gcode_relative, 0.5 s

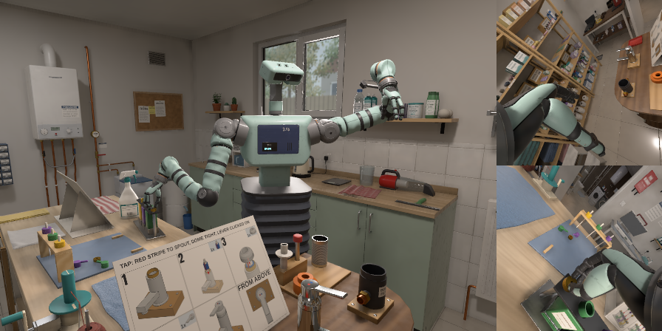R 19 -571 157, 0 0 -100, 63 -78 0, 9, tips 13 29 104, 18 50 105, 3 52 105. L 317 368 561, 0 0 -100, -100 0 0, 81, tips 13 10 103, 18 -89 104, 3 -90 105. Base. Camera 1360 -246 571, -98 9 -17, 9 100 -1

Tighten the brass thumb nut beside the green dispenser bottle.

T1 G91 G1 X0.0 Y-1.3 Z-0.9 A0.0 B-0.2 C-61.6 S16.0
T1 M100 (thumb) 0.3 -2.6 0.7
T1 M100 (index) -0.4 1.4 0.4
T1 M100 (middle) 0.0 1.0 0.0
T2 G91 G1 X0.9 Y0.6 Z-0.2 A-0.1 B-0.1 C0.0 S80.6
